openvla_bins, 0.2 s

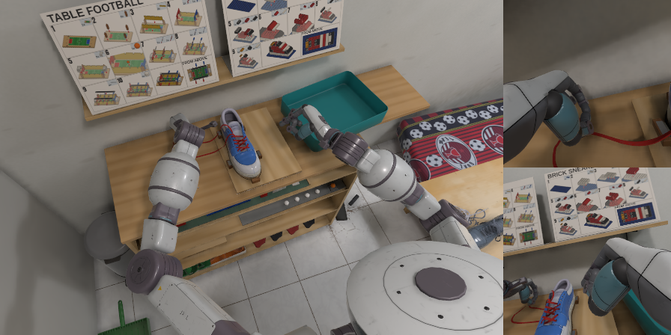R 114 -152 1100, -78 10 62, 0 -99 15, 0, tips 30 55 100, 26 60 154, 8 54 93. L -266 -135 1295, -1 31 95, 63 74 -23, 0, tips 25 -49 134, 30 -64 136, 9 -55 78. Base. Camera 1826, 0 -54 -84

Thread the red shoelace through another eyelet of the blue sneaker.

128 128 128 128 128 128 0 128 128 128 128 128 128 128 128 128 132 128 136 117 123 127 1 128 128 128 128 128 128 128 128 128 128 128 128
